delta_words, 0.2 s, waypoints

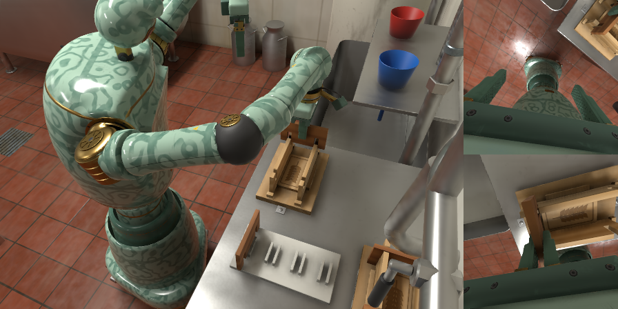R 157 643 696, 1 100 0, -40 0 -92, 10. L -2 459 873, 0 100 0, -2 0 -100, 110. Base. Camera 758, -4 72 70, 100 6 0

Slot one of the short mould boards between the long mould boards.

R down 19 close 10 L right 0 B500500500
